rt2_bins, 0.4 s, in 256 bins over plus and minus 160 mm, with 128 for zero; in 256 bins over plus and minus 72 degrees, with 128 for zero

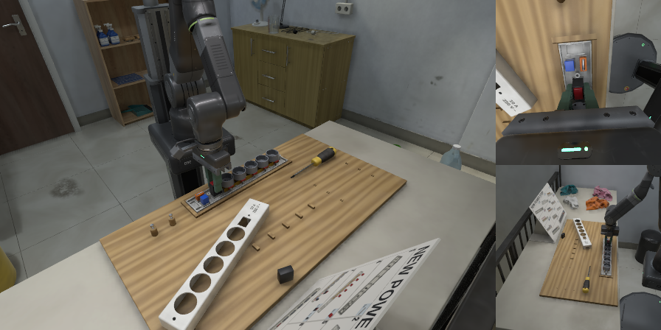R 425 -79 52, 1 0 -100, -98 -18 -1, 20. Base. Camera 1012 -306 556, -71 41 -58, 52 86 -3

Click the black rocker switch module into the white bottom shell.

0 128 128 131 128 128 128 255 128 128 128
